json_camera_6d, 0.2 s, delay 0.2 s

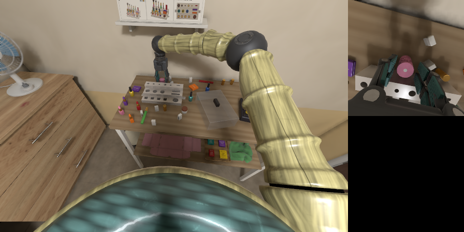R -83 -258 889, 0 63 78, 98 14 -12, 54. Camera 582, 0 -64 -77
{"arm": {"position": [-0.083, -0.258, 0.889], "rotation": [0.184, -0.762, 0.621, 0.983, 0.141, -0.117], "gripper": 0.054}}

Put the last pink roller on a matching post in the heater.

{"arm": {"position": [-0.082, -0.258, 0.890], "rotation": [0.184, -0.762, 0.620, 0.983, 0.141, -0.117], "gripper": 0.027}}
